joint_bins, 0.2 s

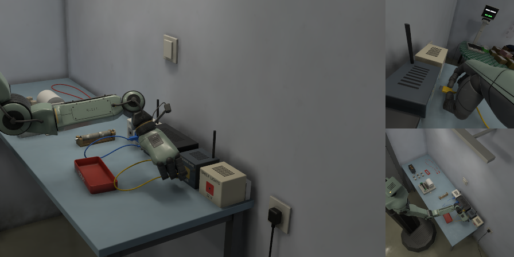R joints -59 23 74 -37 -76 92, 510 500 35, 16 30 -94, 92 -40 3, 2, tips 22 40 128, 27 69 131, 8 54 75, -14 52 66. Torso joints 677. Base. Camera 1461 -546 747, -61 71 -36, 75 66 4

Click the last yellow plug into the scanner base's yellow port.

126 129 128 129 123 121 0 128 128 128 128 128 128 128 128 128 128 128 128 128 128 128 128
